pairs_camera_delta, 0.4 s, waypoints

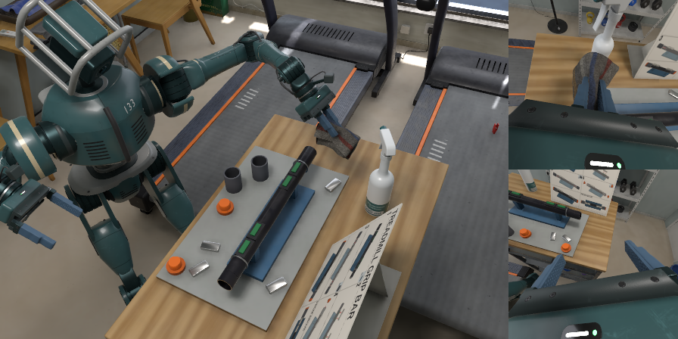R -419 124 1011, 82 54 16, -14 47 -87, 110. L 229 -111 1297, 61 78 14, -64 59 -50, 16. Base. Camera 1082, -7 -69 -72

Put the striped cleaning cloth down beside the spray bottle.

R: position x=+0 y=+0 z=+0 | L: position x=+95 y=+27 z=+58 rotation rx=-1.2 ry=-3.1 rz=-4.7 grip=-8 | base forward=+0 left=+0 turn_left=+0.0
